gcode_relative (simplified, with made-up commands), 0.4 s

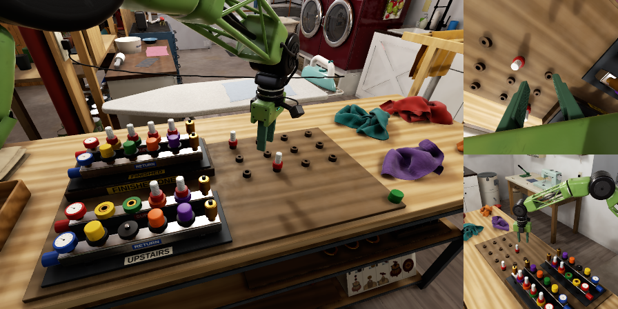R 996 -64 992, -1 0 -100, -100 2 1, 43. Base. Camera 459 -259 1367, 71 40 -59, 49 -87 0

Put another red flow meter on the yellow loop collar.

G91 G1 X47.2 Y-23.5 Z-31.5 A0.3 B0.0 C13.3 S43.3
